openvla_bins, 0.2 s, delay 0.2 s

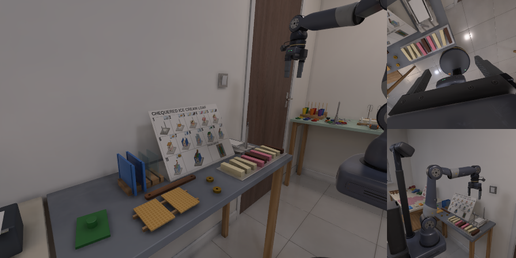R 488 -263 891, 0 97 25, 81 -15 57, 110. Base. Camera 385, 0 -97 -25

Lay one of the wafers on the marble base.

128 128 128 128 128 128 255 157 166 128
